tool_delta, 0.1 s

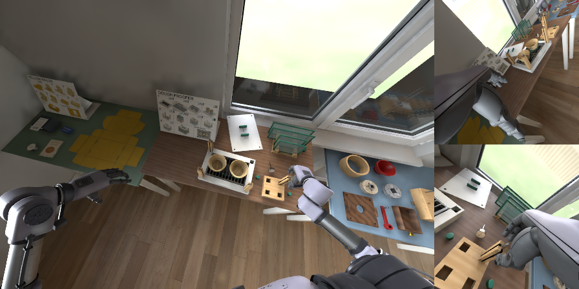R 388 755 193, 0 100 0, 24 0 97, 39, tips 15 19 124, 23 74 125, 5 73 125, -11 41 66, -27 38 60. L -405 589 99, 0 100 0, -68 0 -73, 96, tips 15 12 123, 26 -105 124, 5 -106 125, -16 -106 122, -40 -102 103. Base. Head -17 63. Camera 1802, 0 89 45, 100 0 0

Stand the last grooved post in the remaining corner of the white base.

R500499516500500500492t500504500i500496500m500495500r500500500l500500500 L500500500t500500500i500500500m500500500 B500500500 E501500
